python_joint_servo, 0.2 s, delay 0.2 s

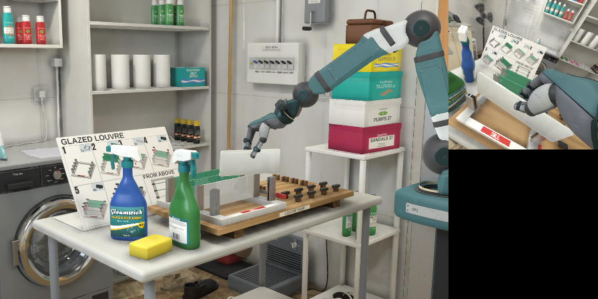R joints 65 7 120 7 34, 319 -472 230, 40 -6 -92, -2 -100 5, 0, tips 15 38 124, 21 54 125, 4 53 126. Torso joints 606. Base. Camera 1536 643 520, -69 -70 -17, -71 70 1
arm.servo_j([1.127, 0.124, 2.092, 0.130, 0.589])
arm.gripper.move(0.000)
arm.move_thumb(0.015, 0.038, 0.124)
arm.move_index(0.021, 0.054, 0.125)
arm.move_middle(0.004, 0.053, 0.126)
torso.move(0.606)
base.move(0.000, 0.000, 0.000)

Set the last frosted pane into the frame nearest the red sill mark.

arm.servo_j([1.111, 0.143, 2.073, 0.133, 0.568])
arm.move_thumb(0.015, 0.048, 0.121)
arm.move_index(0.020, 0.049, 0.123)
arm.move_middle(0.005, 0.049, 0.124)
